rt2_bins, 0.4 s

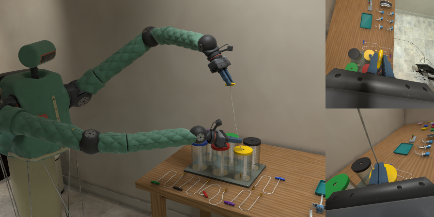R 1012 532 203, 59 77 -24, 79 -61 0, 1. L 980 493 496, 58 5 -81, 9 -100 0, 13. Camera 1930 -906 922, -67 67 -31, 72 70 -4

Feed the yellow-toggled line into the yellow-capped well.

0 128 129 120 130 126 129 186 127 129 121 129 129 128 255
